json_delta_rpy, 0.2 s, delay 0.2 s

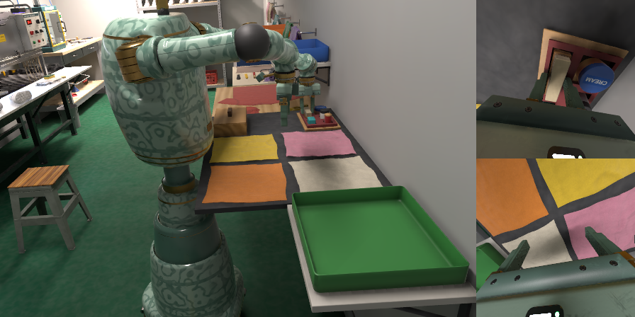R 411 19 170, 0 0 -100, 0 100 0, 110. L 476 473 43, 2 -9 -100, 98 19 0, 33. Base. Camera 503 -1197 583, -19 89 -42, 98 18 -7

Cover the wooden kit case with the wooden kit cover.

{"left": {"position": {"x": -0.7, "y": -0.1, "z": 19.7}}}
